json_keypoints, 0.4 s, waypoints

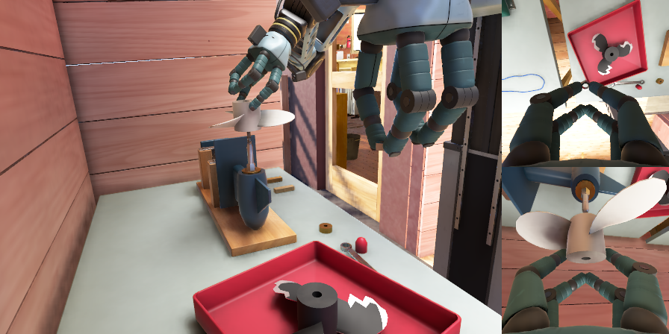R 437 -102 300, 68 13 -72, -18 98 0, 45, tips 19 -29 130, 19 32 131, -19 5 125, -19 -5 124. L 392 286 286, 0 0 -100, -10 -100 0, 7, tips 19 11 131, 19 -11 130, -19 -5 128, -19 5 128. Base. Camera 605 536 355, -26 -92 -29, -96 29 -7
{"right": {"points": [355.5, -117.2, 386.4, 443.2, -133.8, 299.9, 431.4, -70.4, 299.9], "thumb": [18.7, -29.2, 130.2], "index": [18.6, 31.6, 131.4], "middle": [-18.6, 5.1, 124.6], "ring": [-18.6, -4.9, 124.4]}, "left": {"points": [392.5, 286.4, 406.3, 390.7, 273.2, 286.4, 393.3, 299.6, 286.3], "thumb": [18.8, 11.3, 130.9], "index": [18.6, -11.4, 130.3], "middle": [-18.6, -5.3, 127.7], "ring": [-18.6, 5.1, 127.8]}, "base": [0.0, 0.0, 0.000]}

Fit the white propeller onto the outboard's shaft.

{"right": {"points": [354.1, -117.4, 375.2, 440.3, -126.9, 288.6, 431.2, -77.8, 288.6], "thumb": [18.5, 6.4, 115.3], "index": [18.6, -19.5, 103.4], "middle": [-18.6, -17.0, 109.7], "ring": [-18.6, 17.1, 109.5]}, "left": {"points": [392.1, 286.4, 406.5, 390.7, 276.4, 286.5, 392.6, 296.3, 286.5], "thumb": [18.9, -6.9, 122.6], "index": [17.6, 16.5, 114.3], "middle": [-18.6, 13.5, 116.7], "ring": [-18.6, -13.2, 117.0]}, "base": [0.1, 0.0, 0.000]}
